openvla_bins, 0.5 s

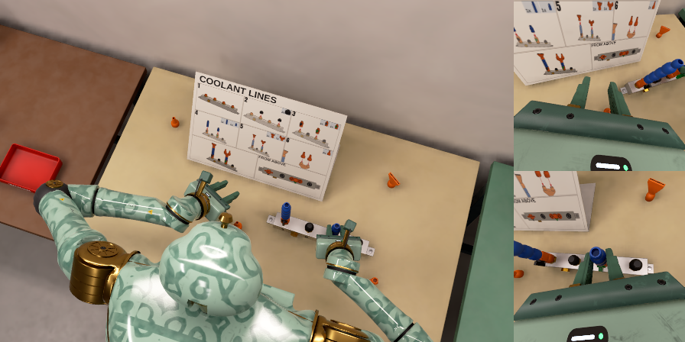R 211 159 1624, 5 -37 93, 100 5 -4, 24. L -75 51 1618, 55 -25 80, 70 66 -27, 34. Base. Camera 1663, -1 -38 -93

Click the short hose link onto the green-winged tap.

128 128 128 128 128 128 90 128 128 128 128 128 128 78 128 128 128
